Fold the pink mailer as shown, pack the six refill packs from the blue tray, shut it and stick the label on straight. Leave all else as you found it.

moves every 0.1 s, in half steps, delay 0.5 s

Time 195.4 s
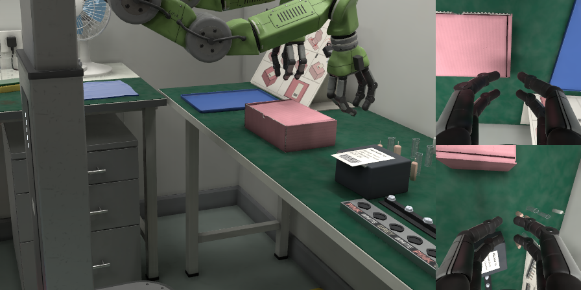C519 R585597600525596513587472540018t519483647i518517646m482517646r482483646e495554575 L552597687500600500459500591029t519522647i518478647m482477647r482522647e476539671

R442508420511500476500
R500500500500500500500
hold
hold
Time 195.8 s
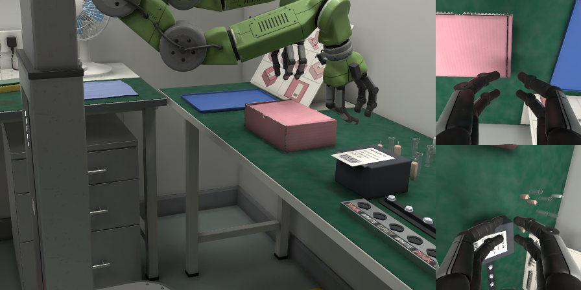C519 R577598582539590520581456538018t519483647i518517646m482517646r482483646e474560570 L551597686500600500459500591029t519522647i518478647m482477647r482522647e476539671

hold
hold
hold
Re504510500 Le502498501
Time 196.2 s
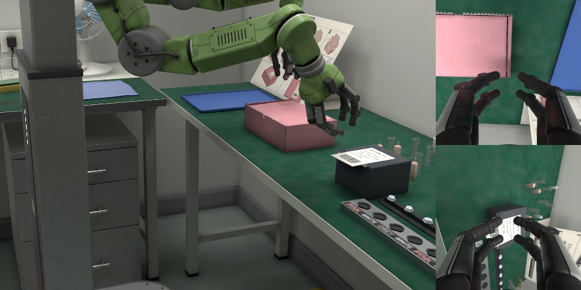C519 R572598575547585523577448537018t519483647i518517646m482517646r482483646e469561570 L551597687500600500459500591029t519522647i518478647m482477647r482522647e476539671

hold
hold
hold
R497498501
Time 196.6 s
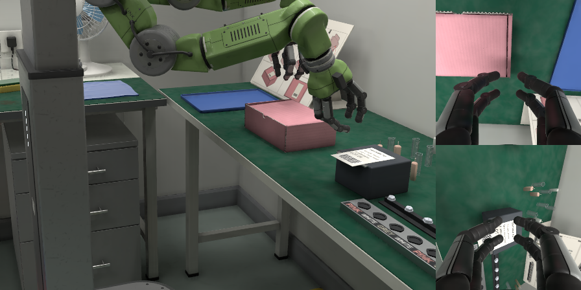C519 R572598575546586523578449537018t519483647i518517646m482517646r482483646e469561570 L551597687500600500459500591029t519522647i518478647m482477647r482522647e476539671

hold
hold
hold
hold
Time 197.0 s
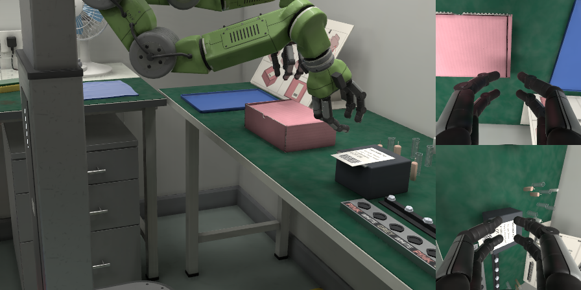C519 R572598575546586523578449537018t519483647i518517646m482517646r482483646e469562570 L552597687500600500459500591029t519522647i518478647m482477647r482522647e476539671

hold
hold
hold
hold
B498500500
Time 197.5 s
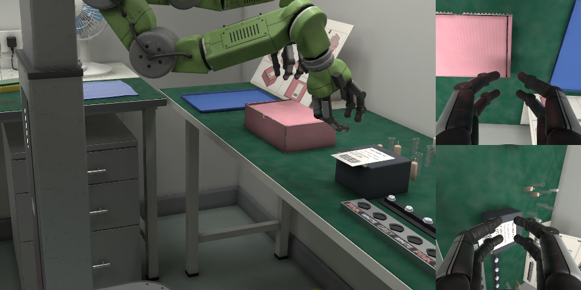C519 R572598575546586523578449537018t519483647i518517646m482517646r482483646e469562570 L551597687500600500459500591029t519522647i518478647m482477647r482522647e476539671

B489500500
B475499500
B461498500
B450498500
B442498500
B439497500
B440497500
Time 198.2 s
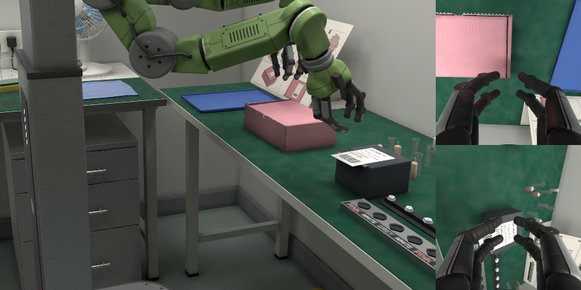C519 R571599575545586522578450537018t519483647i518517646m482517646r482483646e464562568 L550598686499600500459500591029t519522647i518478647m482477647r482522647e471539669

B445498500
B454498500
B466498500
B480499500
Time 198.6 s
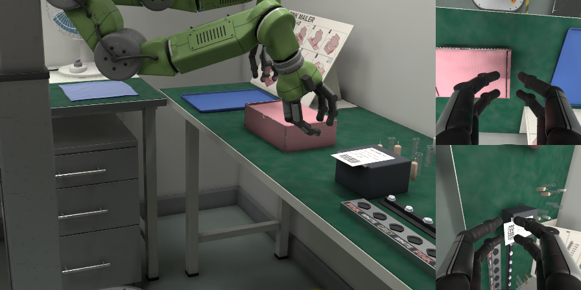C519 R549598565546586523578449537018t519483647i518517646m482517646r482483646e443562559 L528597676500600500459500591029t519522647i518478647m482477647r482522647e450539659

hold
hold
hold
hold
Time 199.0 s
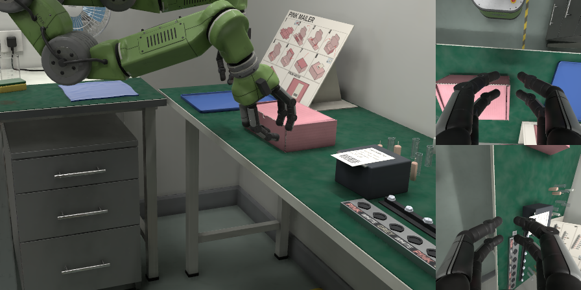C519 R529598556546586523578449537018t519483647i518517646m482517646r482483646e425562550 L508597667500600500459500591029t519522647i518478647m482477647r482522647e432539651

hold
hold
hold
hold
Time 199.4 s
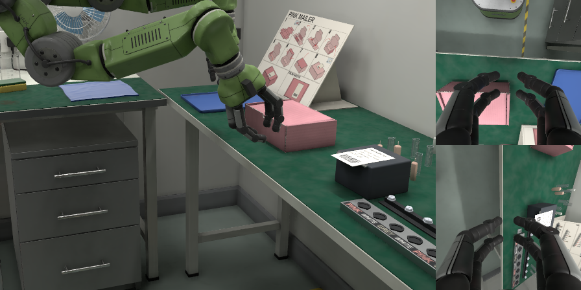C519 R527598555546586523578449537018t519483647i518517646m482517646r482483646e424562549 L506597666500600500459500591029t519522647i518478647m482477647r482522647e431539650

hold
hold
R528510495504500493500t500501500i500499500m500499500r500501500e517494498
R557520488505500487500t500502499i500497499m500498499r500503499
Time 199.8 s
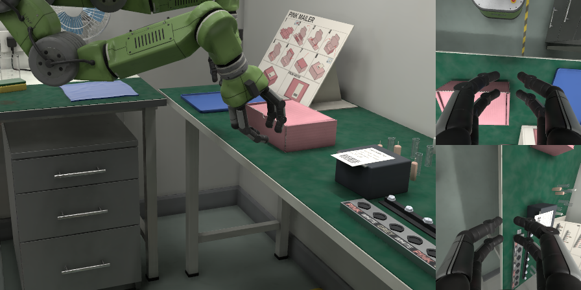C519 R527598554546586523578449537018t519483647i518517646m482517646r482483646e423562550 L506597666500600500459500591029t519522647i518478647m482477647r482522647e431539650

R573524483507500483500t500506498i500491497m500492497r500509497
R575528484507498483500t500501500i500499500m500499500r500501500
R575528489507498483500t500504499i500495499m500495499r500505499
R573528492504500484500t500497501i500504502m500503502r500496502
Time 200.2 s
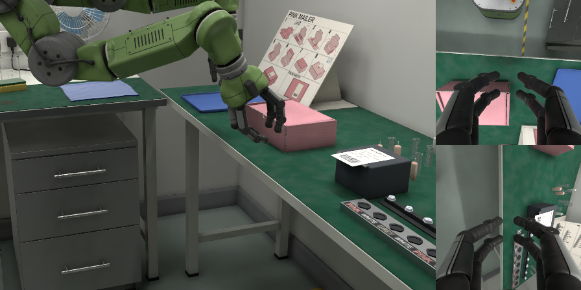C519 R528599555546586523578449537018t519483647i518517646m482517646r482483646e425562549 L506597666499600500459500591029t519522647i518478647m482477647r482522647e431538650

R569532504504500489500
R558534514502500492500
R534520512
R510506506i500501500
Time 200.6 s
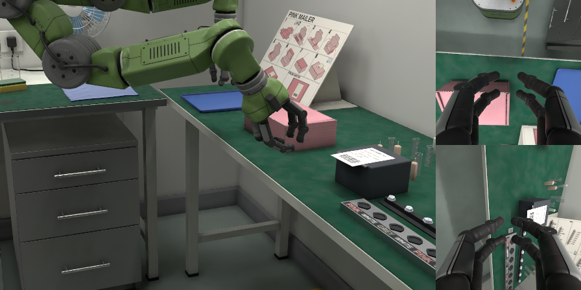C519 R544604552554579528571439535010t519486646i518512645m482513645r482488645e435564547 L506597666500600500459500591029t519522647i518478647m482477647r482522647e431538650

hold
hold
hold
hold
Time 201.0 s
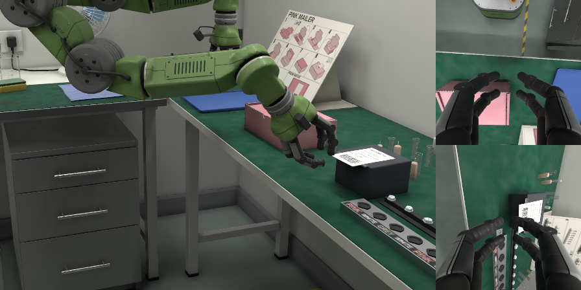C519 R558611553559575530567434533015t519484646i518515647m482515646r482485647e444564546 L506597666500600500459500591029t519522647i518478647m482477647r482522647e431538650

R514506508
R526514515
R531514517
R531510517
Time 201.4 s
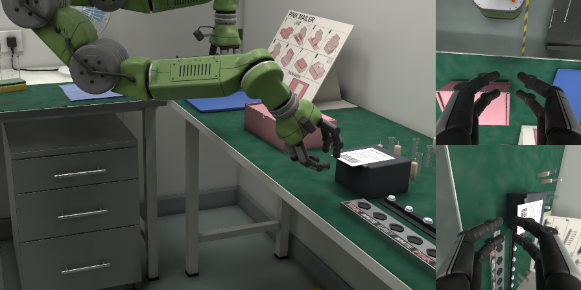C519 R558611553560574530567433533016t519484646i518516647m482515646r482485647e444565546 L506597666500600500459500591029t519522647i518478647m482477647r482522647e431538650

R533504518
R531502517
R519498511
hold
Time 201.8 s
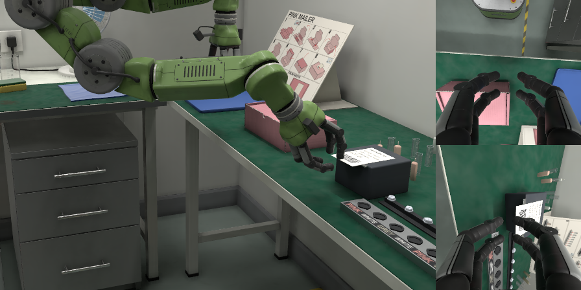C519 R562614555560574530567433533016t519484646i518516647m482515646r482485647e449564546 L506597666500600500459500591029t519522647i518478647m482477647r482522647e431538650

hold
Rt500502500i500497500m500498500r500503500
Rt500504500i500495500m500496500r500505500
Rm500496500r500505500
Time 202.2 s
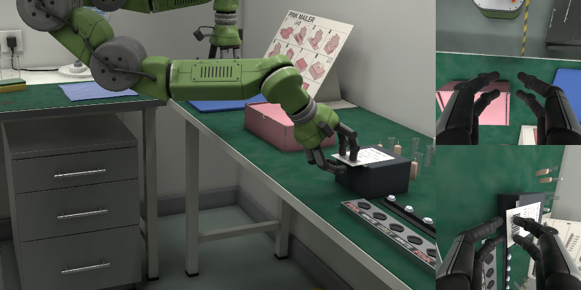C519 R569615559560574530567433533016t519484646i518516647m482515646r482484647e455563547 L506597666500600500459500591029t519522647i518478647m482477647r482522647e430538650

Rt500504500i500495500m500495500r500505500
Rt500504500i500500499m500495500r500505500
Rt499500500i500498499m500499500r500502499
Rt500506497i500489495m500490495r500510495
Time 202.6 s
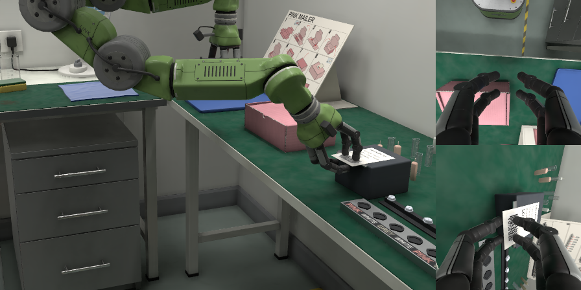C519 R570615559560574530567433533014t519485646i518515647m482515646r482486647e455563547 L506597666500600500459500591029t519522647i518478647m482477647r482522647e430538650

Rt500507497i500488496m500488495r500511495
R496500500501500498500t500504498i500491497m500491496r500508497
R487496495506500490500
R476488489511500481500r500506497
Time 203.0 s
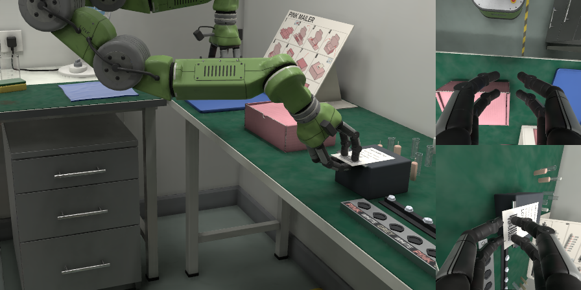C519 R569615559560574530566433533008t519488647i518512647m482512647r482490647e455563547 L506597666500600500459500591029t519522647i518478647m482477647r482522647e431538650

R468476484510500478500t500502499i500492497m500492497r500507497
R469466485509500480500t500504498i500493497r500508496
R480462491509500484500t500505498m500492497r500508496
R490462497506500490500t500506497i500494497m500491496r500509495
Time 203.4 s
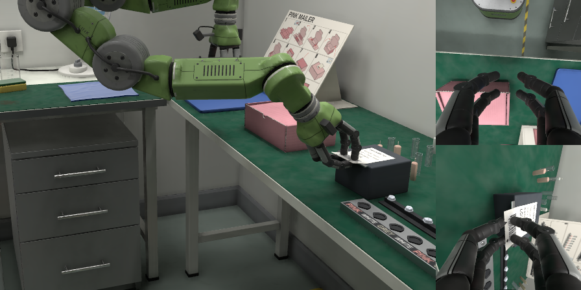C519 R570614559562573530565431532002t518492645i518510646m482510646r482493645e453564547 L506597666500600500459500591029t519522647i518478647m482477647r482522647e431538650

R499462502503500495500t500506497i500493496m500490495r500510495
R503462504t500507497i500491496m500489495r500511494
R505458503501500498500i500490495m500488494r500513493
R502462501t500508497i500489495m500486494r500514493
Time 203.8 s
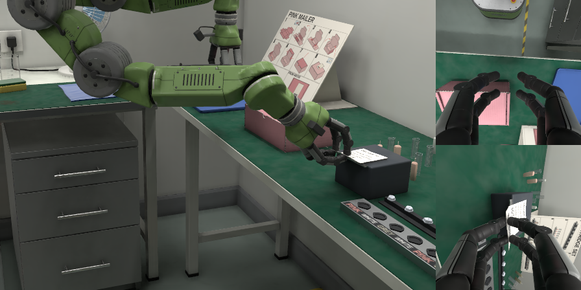C519 R564609556571561535554421527000t518492644i518505644m482507645r482495645e443567546 L506597666500600500459500591029t519522647i518478647m482477647r482522647e430538650

R499474502t500509496i500487494m500485493r500515492
Rt500509495i500486493m500484492r500516491
Rt500510494i500485492m500483491r500517490
Rt500511494i500484492m500482491r500519490
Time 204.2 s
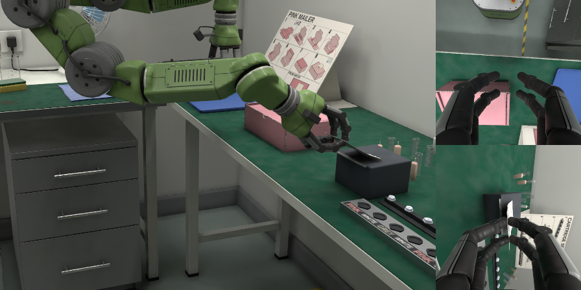C519 R565601556573558536552418525000t518493644i518506644m482507645r482495644e442566546 L506597666499600500459500591029t519522647i518478647m482477647r482522647e431538650

R497496505i500483491m500481490r500519489
R492486535497502501500t500510495i500484492m500483491r500518490
R488476567t500508496i500488494m500486493r500515492
R485474585496502500500t500506497i500490496m500488495r500512494
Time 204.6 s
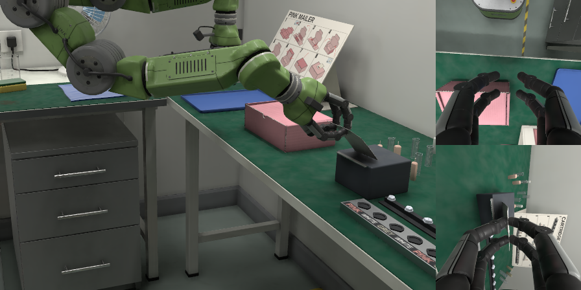C519 R565596557574557536551418525000t518494644i518506644m482507645r482495644e443565546 L506597666500600500459500591029t519522647i518478647m482477647r482522647e431538650

R483478589t500505498i500492497m500490496r500510495
R483486589499500502500t500504498i500493497m500491496r500509496
R484492587i500494497m500492496
R481496588i500495498m500493497r500508496
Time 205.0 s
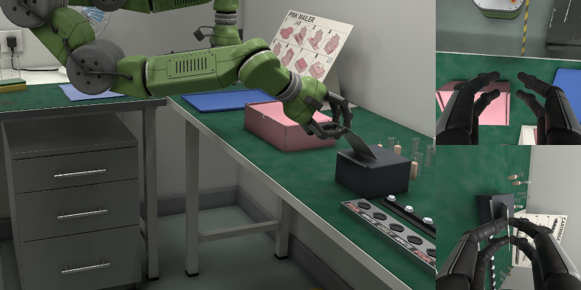C519 R564595561573558535552419526000t518494644i518505644m482506644r482495644e441565548 L506597666499600500459500591029t519522647i518478647m482477647r482522647e431538650

R481496588t500504498i500496498
R479496587500500500500m500493497
R475496587499500502500m500494497r500507496
R464496581r500507497
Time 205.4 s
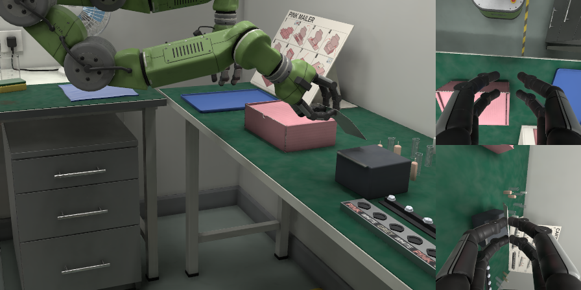C519 R562591580573559533553419527000t518493644i518506645m482507645r482495644e439564551 L506597666500600500459500591029t519522647i518478647m482477647r482522647e431538650

R452496574
R436500563503500499500t500503498
R426500551i500496499m500494498
R422500546503498499500
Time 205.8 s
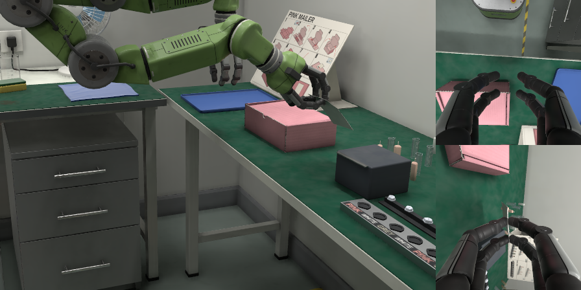C519 R558591599573560533553420527000t518493644i518506645m482507645r482495644e439563555 L506597666500600500459500591029t519522647i518478647m482477647r482522647e431538650

R421498543
R419500542
R421502543501500498500i500497499
R421502543
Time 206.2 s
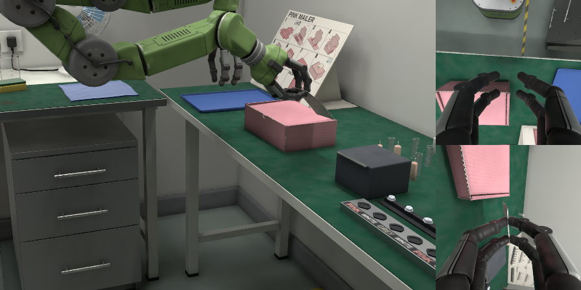C519 R547591614573560533554420526000t518493644i518506645m482507645r482495644e433564555 L506597666499600500459500591029t519522647i518478647m482477647r482522647e431538650

R420502540503498499500
R420500540503498499500
R426500539
R453500527
